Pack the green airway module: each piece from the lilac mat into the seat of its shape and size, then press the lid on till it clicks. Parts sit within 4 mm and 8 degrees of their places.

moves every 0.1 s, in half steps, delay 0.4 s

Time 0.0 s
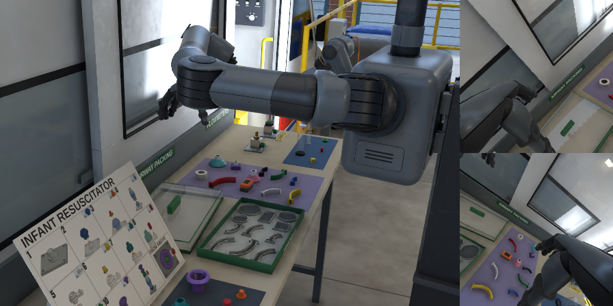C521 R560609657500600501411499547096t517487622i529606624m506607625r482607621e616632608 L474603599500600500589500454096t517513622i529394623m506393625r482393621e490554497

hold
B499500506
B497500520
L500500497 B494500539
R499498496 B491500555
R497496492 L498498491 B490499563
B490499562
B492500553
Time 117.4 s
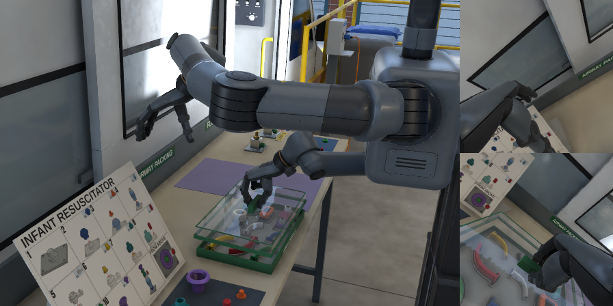C521 R524660584493600503407492535010t517534623i525560624m506560625r486542556e633628606 L465603560500600500598500478096t517513622i529394623m506393625r482393621e507554466

hold
hold
hold
R501504497e498498505
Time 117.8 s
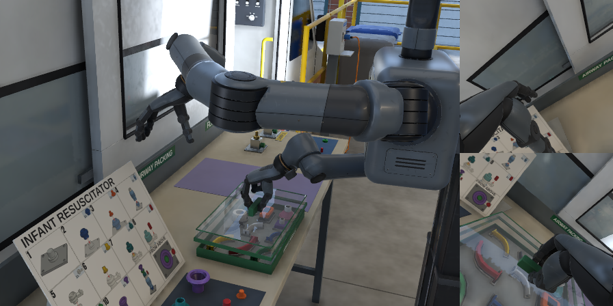C521 R524662584493600503407493535010t517534623i525560624m506560625r486542556e634628605 L465603560500600500598500478096t517513622i529394623m506393625r482393621e507554466

R502512495
R503512496
R502510499
R502506499
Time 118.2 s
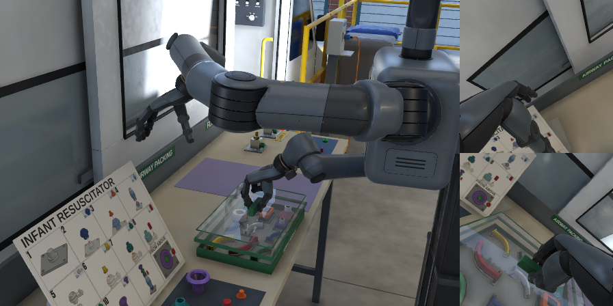C521 R524662584493600503407493535010t517534623i525560624m506560625r486542556e634628605 L465603560500600500598500478096t517513622i529394623m506393625r482393621e507554466

R502504499
R500504500
R500508500
R500508500
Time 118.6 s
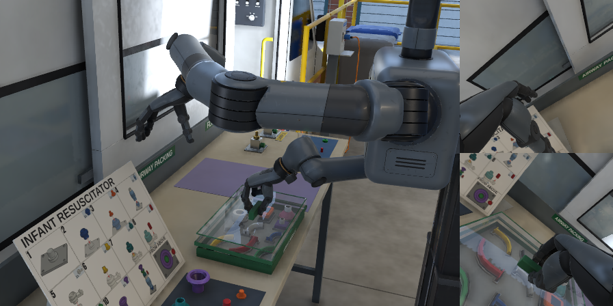C521 R524665583493600503407493535010t517534623i525560624m506560625r486542556e634627606 L465603560500600500598500478096t517513622i529394623m506393625r482393621e507554466

R502508499
R502504499
hold
R502502499501500497500
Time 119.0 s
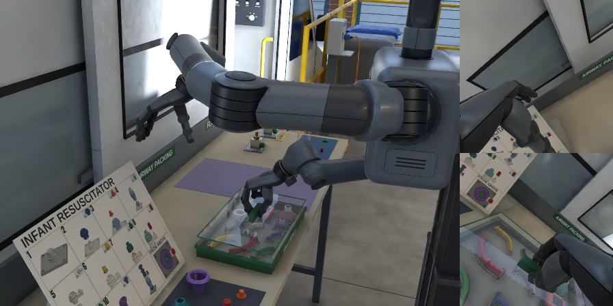C521 R524666583493600503407493535010t517534623i525560624m506560625r486542556e634627606 L465603560500600500598500478096t517513622i529394623m506393625r482393621e507554466

hold
R502502499500500500500
hold
hold
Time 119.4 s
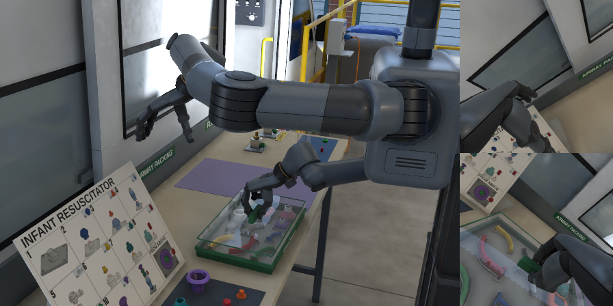C521 R524667583493600503407492535010t517534623i525560624m506560625r486542556e634627606 L465603560500600500598500478096t517513622i529394623m506393625r482393621e507554466

R502506499
R502512499
R502518499
R502522499t505530487m500483491r500501500
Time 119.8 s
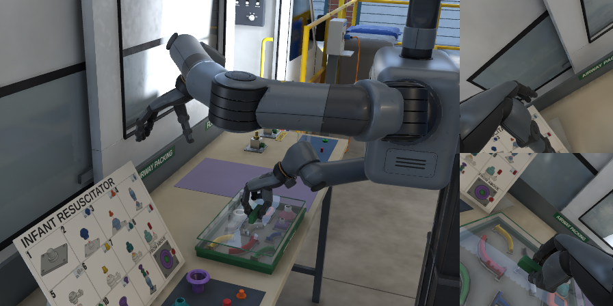C521 R524667583493600503407493535010t517534623i525560624m506560625r486542556e634627606 L465603560500600500598500478096t517513622i529394623m506393625r482393621e507554466

R500526500m500484492
R500530500 L496502502
R500532500
hold
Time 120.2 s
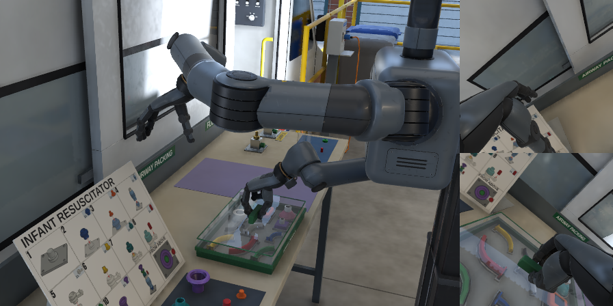C521 R524668583493600503407492535010t516534623i525560624m506560625r486542556e634627605 L466603559499600500598501478096t517513622i529394623m506393625r482393621e507554466

R500532500
hold
hold
R500526500
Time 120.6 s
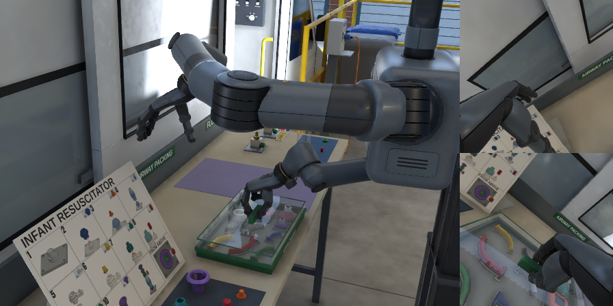C521 R524668583493600503407492535010t516534623i525561624m506560625r486543556e634627605 L466603560499600500598501478096t517513622i529394623m506393625r482393621e507554466

R502518499
R502510499
R502504499
R502498499
R501494497
R502492499
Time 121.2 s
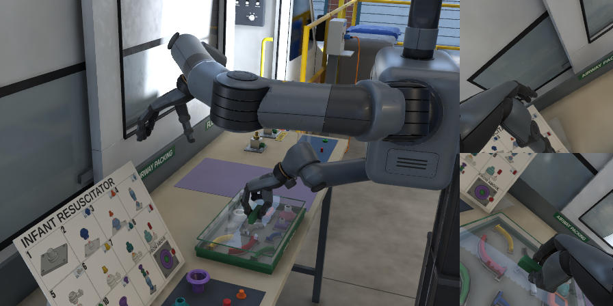C521 R524668583493600503407493535010t516534623i525561624m506560625r486543556e634628605 L465603560500600500598500478096t517513622i529394623m506393625r482393621e507554466

L503500501
hold
hold
hold
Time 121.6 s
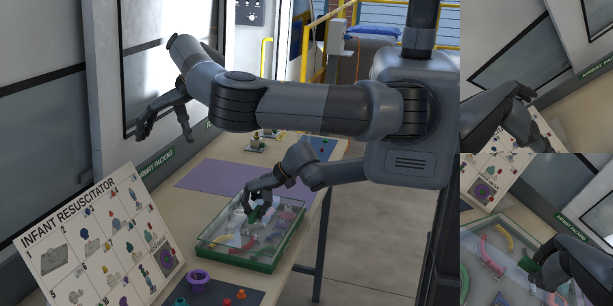C521 R524668583494600503407493535010t517534623i525561624m506560625r486543556e634628605 L465603560500600500598500478096t517513622i529394623m506393625r482393621e507554466

R502496499t502516495i499492498m500491497
R502498499t500499500i500499500m500499500
Ri500501500m500501500
Rt500499500i500501500m500501500
Rt500499499i500502499m500502499
Rt500498499i500502499m500502499
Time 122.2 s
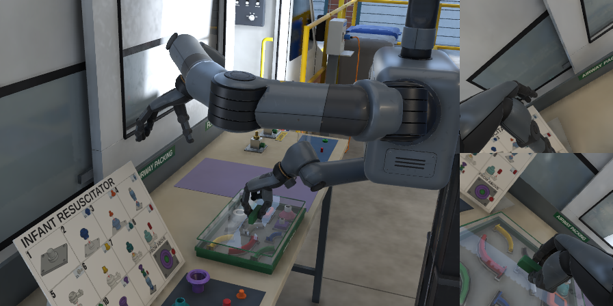C521 R524668583494600503407493535010t517534623i525561624m506560625r486543556e634627605 L465603560500600500598500478096t517513622i529394623m506393625r482393621e507554466

R499496498t500491500i501509500m500509499r500498504 L499498498
R499490498t500487500i501514500m500512499r500497506
R500480500t500489501i501510501m500510500r500497507
R500466500i500504500m500505500r500499506e493500508
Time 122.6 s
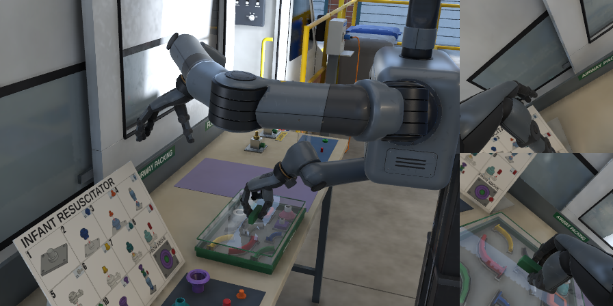C521 R524667583494600503407493535015t517532623i525564624m506564625r486543556e634627605 L465603560500600500598500478096t517513622i529394623m506393625r482393621e507554466

R500446500m500501500r500500504e488502508
R500432500e484504503
R500430500r500500501e480506501
R500440500r500500501
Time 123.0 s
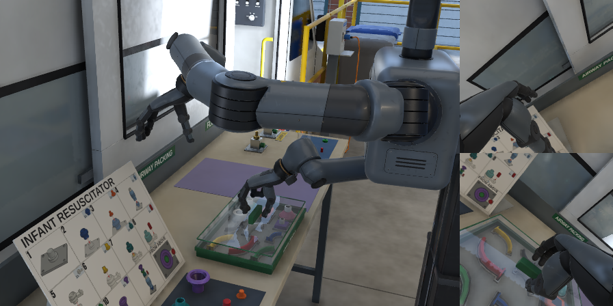C521 R524664583493600503407493535039t517520623i526576625m506575624r487540563e634628605 L465603560500600500598500478096t517513622i529394623m506393625r482393621e507554466

R500464500
hold
hold
hold
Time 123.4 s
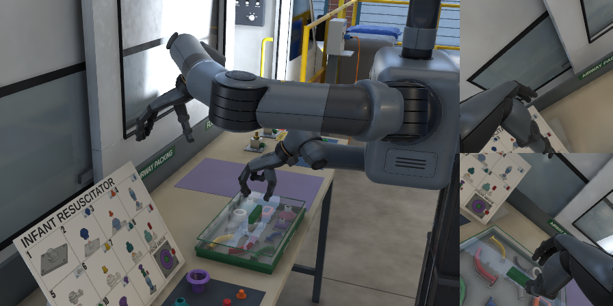C521 R525651583493600503407493535040t517518624i526575624m506575624r487540566e631628606 L465603560500600500598500478096t517513622i529394623m506393625r482393621e507554466

hold
hold
hold
hold
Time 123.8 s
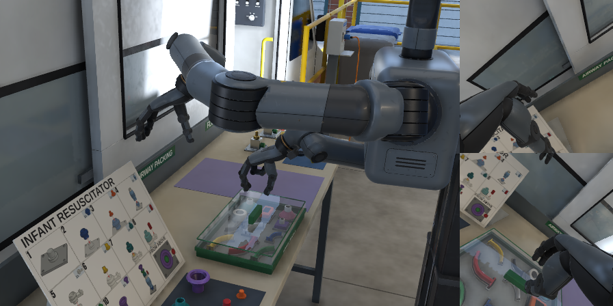C521 R524648583493600503407493535040t517518624i526575624m506575624r487540567e630629606 L465603560500600500598500478096t517513622i529394623m506393625r482393621e507554466

hold
hold
hold
hold
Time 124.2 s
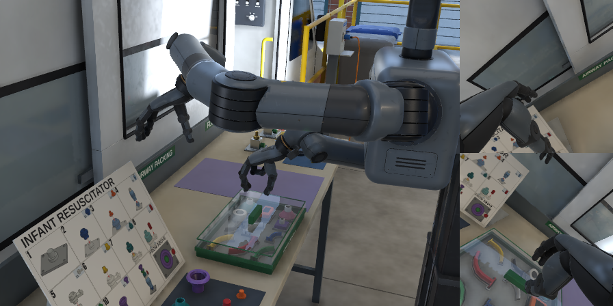C521 R524648583493600503407493535040t517518624i526575624m506575624r487540567e630629606 L465603560500600500598500478096t517513622i529394623m506393625r482393621e507554466

hold
hold
hold
hold
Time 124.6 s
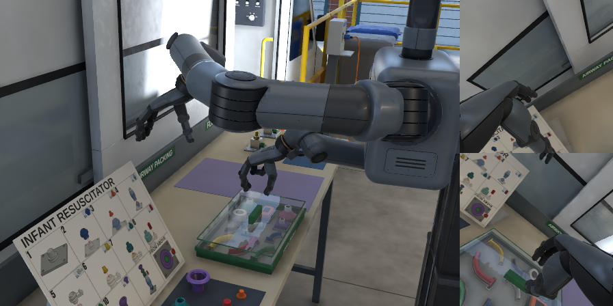C521 R524648583493600503407493535040t517518624i526575624m506575624r487540567e630629606 L465603560500600500598500478096t517513622i529394623m506393625r482393621e507554466

done
